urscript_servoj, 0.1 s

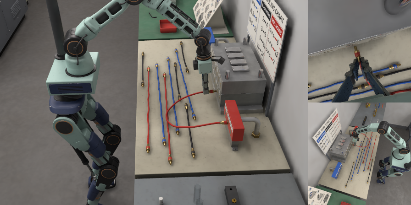R joints -4 47 -17 82 17 47 -18, 634 -71 68, 10 -1 -99, 0 -100 1, 9. Torso joints 387. Base. Camera 384 -1483 1095, 0 79 -61, 100 -2 -3
servoj([-0.0734, 0.8269, -0.2969, 1.4312, 0.3000, 0.8240, -0.3128])
rq_move(238)
set_torso([0.387])
set_base([0.000, 0.000, 0.0000])

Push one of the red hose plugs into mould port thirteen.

servoj([-0.0685, 0.8491, -0.2969, 1.3849, 0.2982, 0.8455, -0.3060])
rq_move(254)
